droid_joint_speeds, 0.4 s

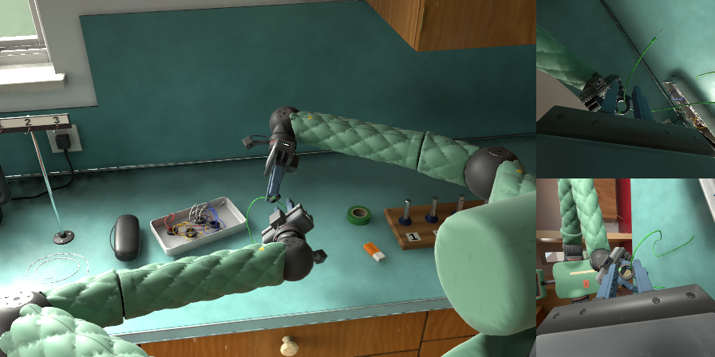R joints 86 17 -85 67 -31 101 -23, 793 87 148, -80 43 -42, 50 10 -86, 28. L joints 81 45 -96 128 -7 -71 133, 772 65 118, 97 -23 -13, 10 77 -63, 25. Torso joints 636. Camera -200 372 889, 80 -22 -56, -28 -96 -2

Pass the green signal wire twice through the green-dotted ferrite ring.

[0.00, 0.00, 0.00, 0.00, 0.00, 0.00, 0.00, 1.00, 0.00, 0.00, 0.00, 0.00, 0.00, 0.00, 0.00, 1.00, 0.000]
